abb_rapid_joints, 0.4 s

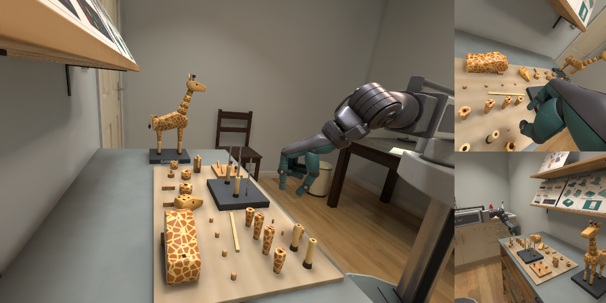R joints -33 93 37 -32 -71 67, 600 257 142, 6 7 -100, 89 -46 2, 8, tips 15 28 122, 15 67 123, 6 36 87, -9 31 78, -18 32 70. Torso joints 609. Camera 732 745 354, 4 -96 -28, -99 -7 10
MoveAbsJ [-32.8,93.3,37.1,-31.8,-71.3,66.7], vmax, fine, tool0;
g_MoveTo 8.4;
Set_thumb [15.0,28.1,122.1];
Set_index [15.2,66.8,122.8];
Set_middle [5.9,36.0,86.9];
Set_ring [-8.7,31.4,77.8];
Set_little [-18.0,32.0,70.1];
Set_torso [608.8];

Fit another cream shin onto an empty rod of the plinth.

MoveAbsJ [-37.5,88.4,42.3,-33.8,-70.5,74.7], vmax, fine, tool0;
g_MoveTo 8.7;
Set_thumb [15.1,27.9,122.1];
Set_index [15.1,66.9,122.7];
Set_middle [5.6,36.2,86.5];
Set_ring [-8.7,31.3,77.5];
Set_little [-17.3,32.2,70.5];
